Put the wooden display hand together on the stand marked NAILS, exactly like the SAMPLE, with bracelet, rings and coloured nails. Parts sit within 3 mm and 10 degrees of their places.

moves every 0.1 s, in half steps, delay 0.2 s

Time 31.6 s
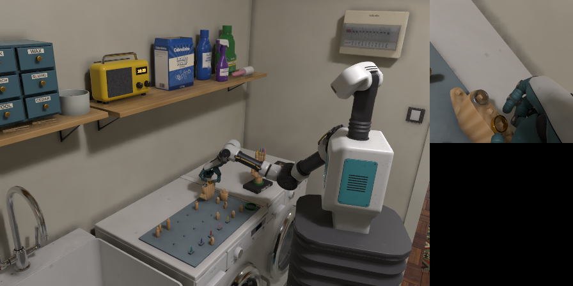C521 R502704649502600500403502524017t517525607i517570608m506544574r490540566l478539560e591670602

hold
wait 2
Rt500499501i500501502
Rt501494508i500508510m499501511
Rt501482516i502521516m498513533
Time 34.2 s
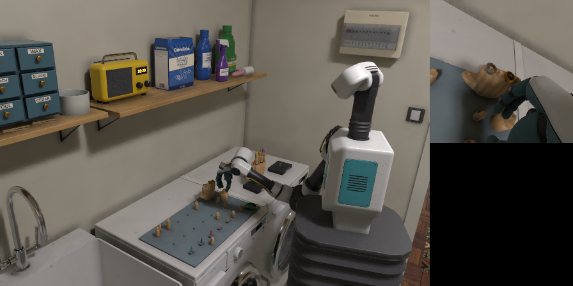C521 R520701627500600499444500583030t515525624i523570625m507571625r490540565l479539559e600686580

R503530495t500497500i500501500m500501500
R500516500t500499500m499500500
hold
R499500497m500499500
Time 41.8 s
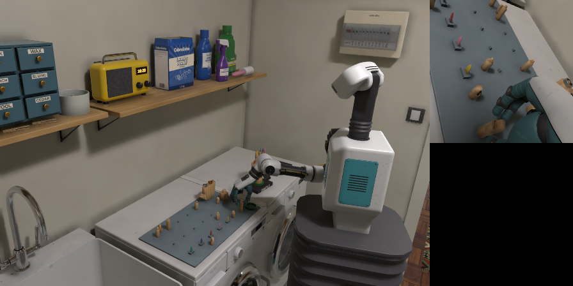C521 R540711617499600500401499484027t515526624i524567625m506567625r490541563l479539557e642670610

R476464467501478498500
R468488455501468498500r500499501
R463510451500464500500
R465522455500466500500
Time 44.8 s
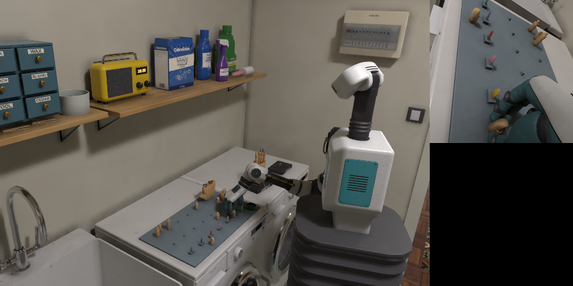C521 R530721604500600500411500454012t515532625i524557626m506558626r490540566l478539560e625684593

R499468497t501510497m500494497r500500497
R492450502500510500500r500500497l501500497
R479444506500528500500t500510497r500500497
R468446508500542500500r500500497l500500498
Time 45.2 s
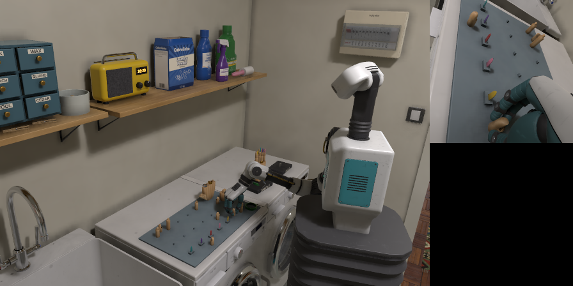C521 R530717605500600500411500454010t516533624i524558625m506558625r490540562l479539556e625683595

R464456507501548498500t500511497l500500498
R461466508501552498500t500512496i499495498m500493497r500501497l500500498
R462474511500554500500t501513496i499494498l500501498
R462478511500554500500t501514496m499492497
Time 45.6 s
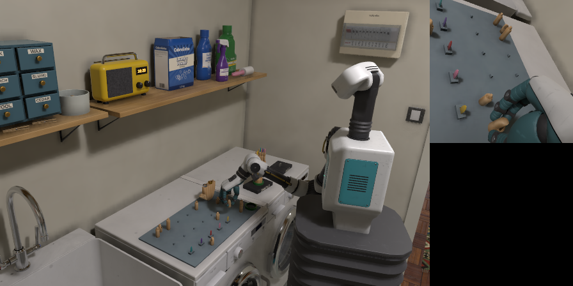C521 R524707607500600500401500483010t515533624i524558625m506558625r491540559l479539553e620685592

R462478511500556500500r499501499l500501499
R462482511501554498500i498494498l500501499
R462484511503554499500r499501499
R460486510503556499500
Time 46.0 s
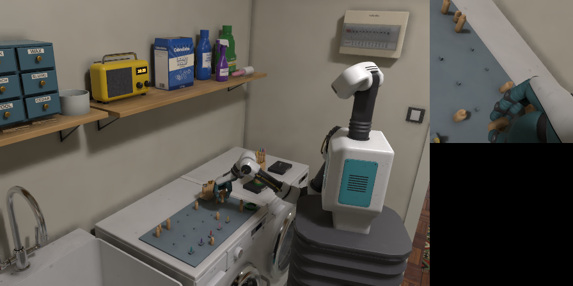C521 R516703609500600499403500523009t515534624i524558625m506558626r490541557l479540552e608688580

R460488510503556499500
R461490512501554498500
R461490512501554498500
R462492511502554501500
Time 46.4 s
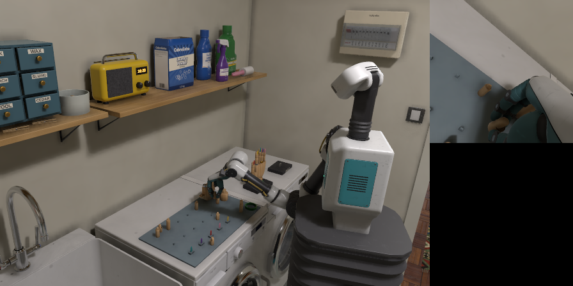C521 R507701612500600499420500559009t515534624i524558625m506558626r490542556l478541551e594686569

R462494511502556501500
R462496511501556498500
R462496511501554498500
R463498509502554501500
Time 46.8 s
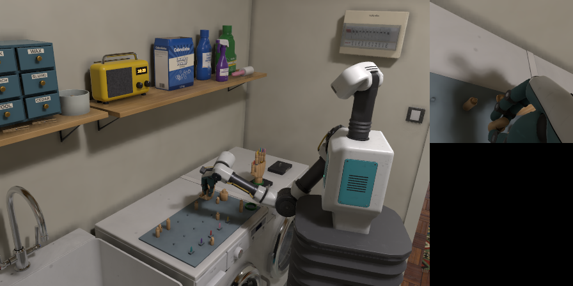C521 R498700616500600499454501589009t515534624i524558625m506558626r490542556l478541551e578679564

R465500510502552501500
R467504510500548500500
R473510508500544500500
R479516506502534501500
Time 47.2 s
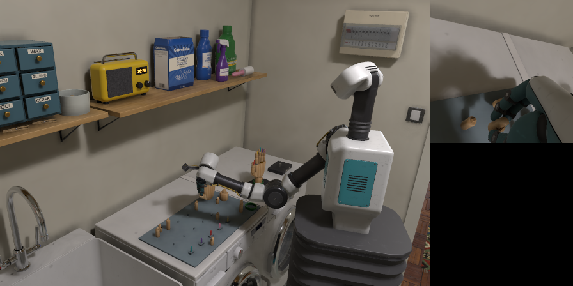C521 R491700618500600499485501599009t515534624i524558625m506558626r490542556l478541551e569671564

R487520501502520501500
R496518499500510500500
R499510497
Rt500513496m500492496r500501500l500501500
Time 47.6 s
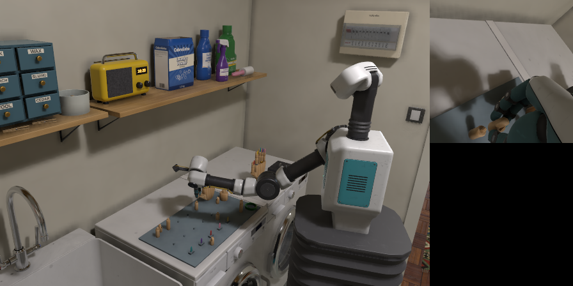C521 R487705619500600500507500600009t515534624i524558625m506558626r490542556l478541551e561663565

R501496498
hold
hold
hold
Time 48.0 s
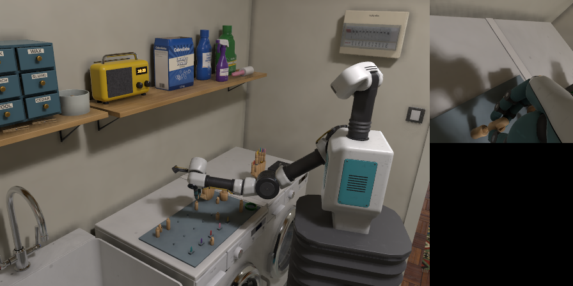C521 R487706619500600500507500600009t515534624i524558625m506558625r490543556l478542551e560662566

hold
R504496498
hold
R504496498
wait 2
R499502497503502499500
R496508495507504497500
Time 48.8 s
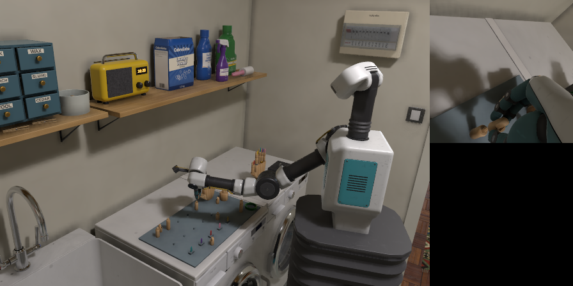C521 R487706619500600500507500600009t515534624i524558625m506558625r490543556l478542551e561662566

R496510495
R499510497
R501512498500502500500
R503510499t499513496
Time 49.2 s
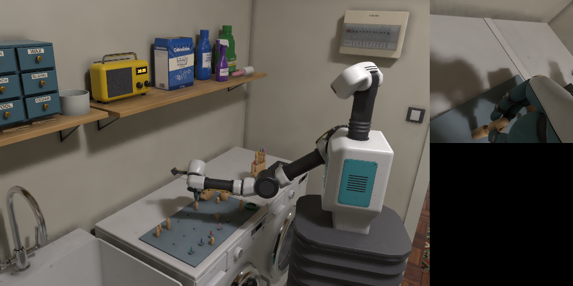C521 R486708619501600502509497600009t515534624i524558625m506558625r490543556l478542551e559661565

R501508498
R502508497
R502504497
hold
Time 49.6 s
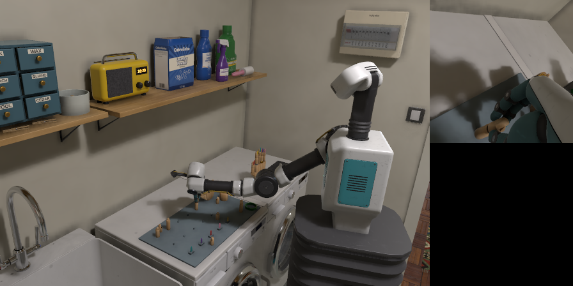C521 R486711619502600502510498599010t515534624i523558625m506558625r490543556l478542551e559660566

hold
hold
hold
hold
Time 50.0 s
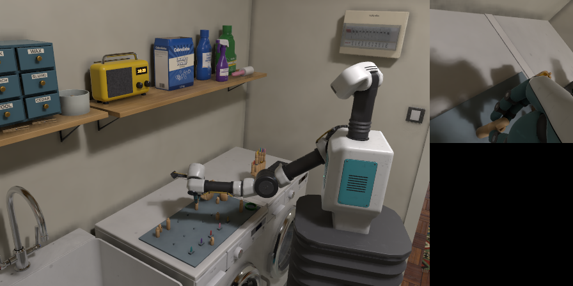C521 R486712619501600502510498599009t514533624i523558625m506558625r490543556l478542551e559660566

R501500498
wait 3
R504498498t500507498i500497499m500496498
R504496498t500499500i500499500m500499500
Rt500498500i500502500m500502500
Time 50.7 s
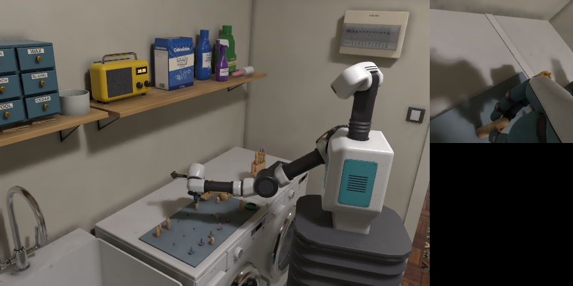C521 R486712619501600502510498599009t514533624i523558625m506558625r490543556l478542551e559660566

Rt500496500i500505500m500504500
Rt500494500i500509500m500509500r500499502l500499501
Ri500508500m500508500r500497503l501498505
Rt501497500m500505500r500498506l500499503
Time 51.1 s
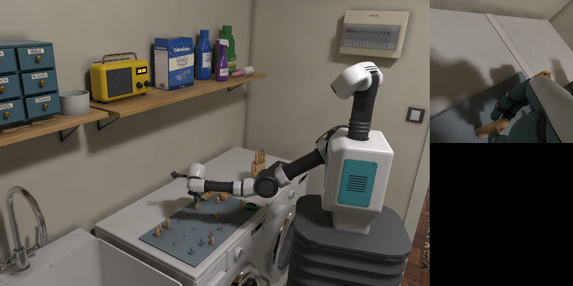C521 R486712619502600502510498599015t514530624i524560625m506560625r490543556l478542551e559661566

Rt501500500i500501500m500501500r500499504l501498503
Rl501498503
R499494497r500500502
Rr500500502
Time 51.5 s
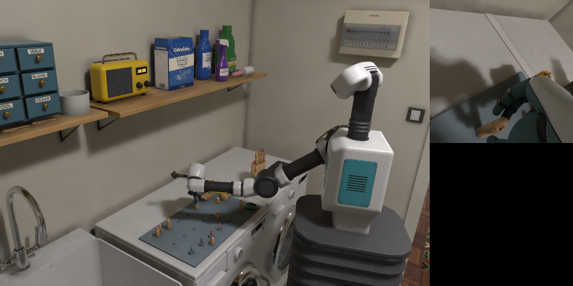C521 R486712619501600502510498599027t515526624i524567625m506568625r490540561l478540555e559661566

Rr500500502l500500502
R502496497r500500502
Rr500500502
Rl500501501
R501486498
R501468498
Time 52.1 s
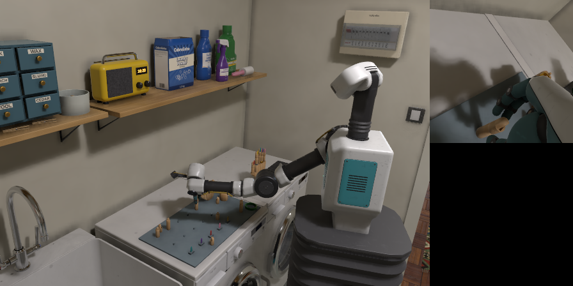C521 R486711619501600502510498599026t515526624i524567625m506568625r490540565l478538559e559660565

R507448497500498500500t500488500i500512500m500512500
R517436499t500477500i500524500m500521500
R533442500500496500500t500479500m500520500
R548460503500492500500
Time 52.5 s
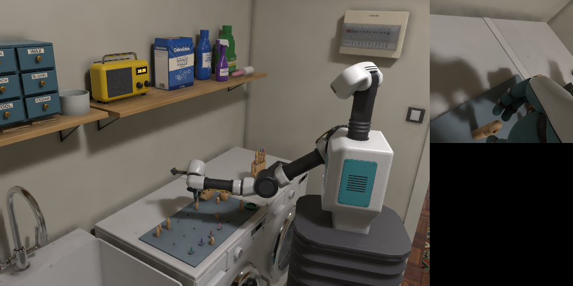C521 R486706619501600502509498600032t515524625i524570625m506570626r490540566l478539560e559661565

R562480505500490500500
R569488507500488500500
R577492507500488500500
R582496506498488499500
